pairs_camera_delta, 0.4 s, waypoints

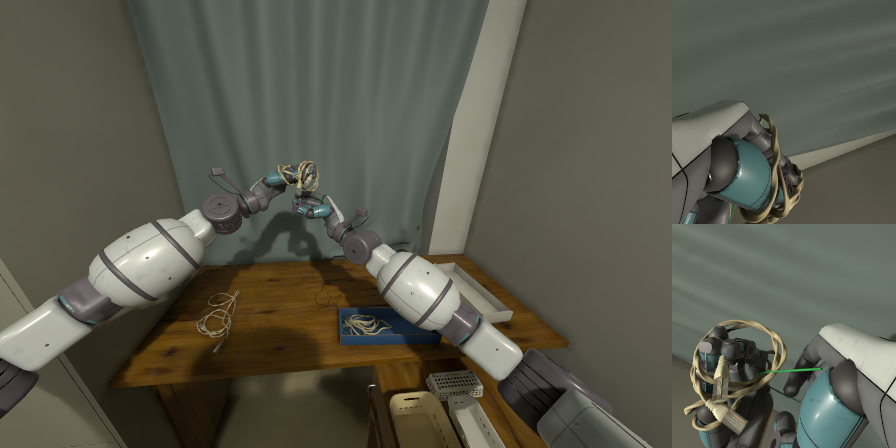R -128 -75 672, -96 -27 -11, 4 -51 86, 9, tips 24 37 133, 26 79 135, 9 54 93. L -76 -149 631, 95 -27 -12, 0 39 -92, 0, tips 22 -49 155, 30 -68 156, 7 -56 152. Base. Head 0 23. Camera 770, 0 -92 -39

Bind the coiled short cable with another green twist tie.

R: position x=+7 y=+10 z=+5 rotation rx=-6.0 ry=+9.6 rz=-23.8 grip=+1 thumb thumb_x=+0 thumb_y=+0 thumb_z=+1 index index_x=+0 index_y=+0 index_z=+0 middle middle_x=+0 middle_y=+0 middle_z=+0 | L: position x=+1 y=+0 z=+0 thumb thumb_x=+3 thumb_y=-35 thumb_z=-15 index index_x=-2 index_y=+25 index_z=-11 middle middle_x=+0 middle_y=+5 middle_z=-3 | base forward=+0 left=+0 turn_left=+0.0
